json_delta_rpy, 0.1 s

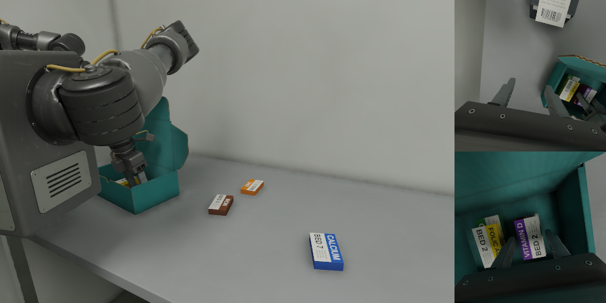R 412 -73 41, 22 -11 -97, -42 -91 0, 60. L 531 151 174, 12 -3 -99, -28 -96 -1, 60. Base. Camera -331 -572 403, 92 26 -29, 26 -96 -4

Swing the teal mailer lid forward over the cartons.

{"right": {"position": {"x": 0.2, "y": 0.1, "z": 5.1}}}
